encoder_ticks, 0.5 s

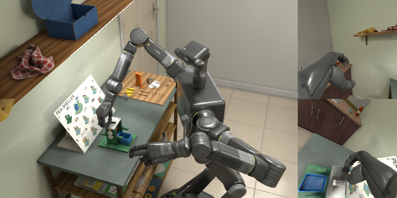R joints -48 147 22 111 115 -7 3, 460 -174 166, 0 -1 -100, 72 69 0, 18, tips 15 31 124, 23 63 125, 6 65 125, -10 42 57, -22 41 52. L joints 84 118 -48 123 -70 41 -141, 333 421 508, 61 -45 -65, -80 -35 -50, 61, tips 15 -8 124, 24 -85 125, 6 -85 125, -10 -40 66, -21 -39 59. Torso joints 368. Base. Camera 406 1268 1382, -11 -80 -59, -99 16 -3
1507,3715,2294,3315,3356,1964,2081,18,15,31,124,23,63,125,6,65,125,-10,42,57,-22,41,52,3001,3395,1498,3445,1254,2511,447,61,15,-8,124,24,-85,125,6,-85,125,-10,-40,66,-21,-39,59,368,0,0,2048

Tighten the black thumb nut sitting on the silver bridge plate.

1443,3633,2439,3382,2728,1719,2837,3,16,41,121,23,60,124,6,59,123,-10,43,57,-22,42,51,3000,3394,1500,3445,1253,2512,448,62,15,-8,124,24,-85,125,6,-85,125,-10,-40,66,-21,-39,60,368,0,0,2048
